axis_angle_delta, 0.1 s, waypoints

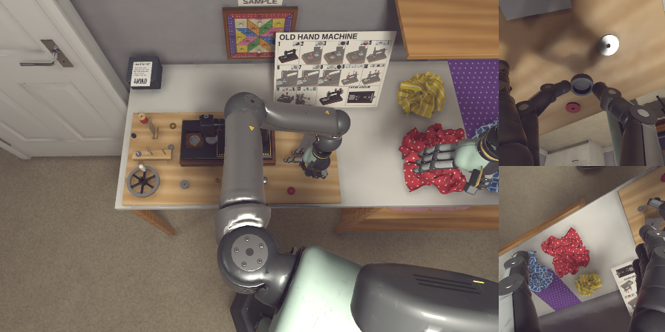R 469 -126 427, 0 0 -100, 0 100 0, 126, tips 0 -75 145, 23 74 147, 0 74 147, -23 74 147. L 478 179 60, -12 4 -99, -26 -97 -1, 25, tips 0 22 145, 23 -87 141, 0 -21 146, -23 -91 138. Base. Camera 34 208 1199, 31 15 -94, 41 -91 -1

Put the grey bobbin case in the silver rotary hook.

right position: 0.0 0.0 0.0; rotation: -0.10 -0.99 -0.12 0.1
left position: -1.6 2.3 2.8; rotation: 0.07 -0.15 0.99 8.6; gripper: 1.0; thumb: 0.0 -0.5 -0.2; index: 0.0 -0.2 -0.1; middle: 0.0 0.7 -0.2; ring: 0.0 0.0 -0.1
base: 0.0 0.0 0.0
